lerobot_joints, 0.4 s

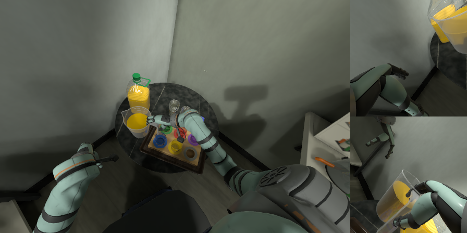R joints 17 23 -2 119 73 -71 -11, 495 -149 654, 23 29 -93, 63 68 37, 51, tips 13 7 105, 18 71 106, 4 69 106. L joints 28 14 -31 127 31 -128 95, 460 112 650, 0 0 -100, -97 -24 0, 81, tips 13 10 103, 18 -89 104, 3 -89 105. Torso joints 94. Base. Head -29 39. Camera 244 -42 1172, 42 -37 -83, -45 -88 16
{"right_j1.pos": 16.6, "right_j2.pos": 22.6, "right_j3.pos": -2.3, "right_j4.pos": 119.3, "right_j5.pos": 72.6, "right_j6.pos": -71.4, "right_j7.pos": -11.4, "right_grip.pos": 63, "right_thumb_x.pos": 12.9, "right_thumb_y.pos": 6.8, "right_thumb_z.pos": 104.6, "right_index_x.pos": 17.8, "right_index_y.pos": 70.8, "right_index_z.pos": 105.7, "right_middle_x.pos": 3.6, "right_middle_y.pos": 69.2, "right_middle_z.pos": 105.9, "left_j1.pos": 27.9, "left_j2.pos": 14.5, "left_j3.pos": -31.4, "left_j4.pos": 126.6, "left_j5.pos": 30.7, "left_j6.pos": -128.4, "left_j7.pos": 95.3, "left_grip.pos": 100, "left_thumb_x.pos": 12.7, "left_thumb_y.pos": 10.3, "left_thumb_z.pos": 103.3, "left_index_x.pos": 17.8, "left_index_y.pos": -89.0, "left_index_z.pos": 104.3, "left_middle_x.pos": 3.4, "left_middle_y.pos": -89.5, "left_middle_z.pos": 105.3, "t1.pos": 94.1, "forward.pos": 0.0, "left.pos": 0.0, "turn_left.pos": 0.0, "pan.pos": -28.5, "tilt.pos": 39.0}

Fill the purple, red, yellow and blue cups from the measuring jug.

{"right_j1.pos": 16.1, "right_j2.pos": 22.5, "right_j3.pos": -1.9, "right_j4.pos": 119.5, "right_j5.pos": 73.3, "right_j6.pos": -70.3, "right_j7.pos": -12.6, "right_grip.pos": 44, "right_thumb_x.pos": 15.4, "right_thumb_y.pos": 42.3, "right_thumb_z.pos": 96.2, "right_index_x.pos": 17.3, "right_index_y.pos": 62.5, "right_index_z.pos": 105.9, "right_middle_x.pos": 3.5, "right_middle_y.pos": 59.0, "right_middle_z.pos": 103.3, "left_j1.pos": 27.8, "left_j2.pos": 14.5, "left_j3.pos": -31.4, "left_j4.pos": 126.6, "left_j5.pos": 30.7, "left_j6.pos": -128.3, "left_j7.pos": 95.3, "left_grip.pos": 100, "left_thumb_x.pos": 12.7, "left_thumb_y.pos": 10.3, "left_thumb_z.pos": 103.3, "left_index_x.pos": 17.8, "left_index_y.pos": -89.0, "left_index_z.pos": 104.3, "left_middle_x.pos": 3.4, "left_middle_y.pos": -89.5, "left_middle_z.pos": 105.3, "t1.pos": 94.5, "forward.pos": 25.8, "left.pos": 45.6, "turn_left.pos": -13.4, "pan.pos": -28.3, "tilt.pos": 39.0}
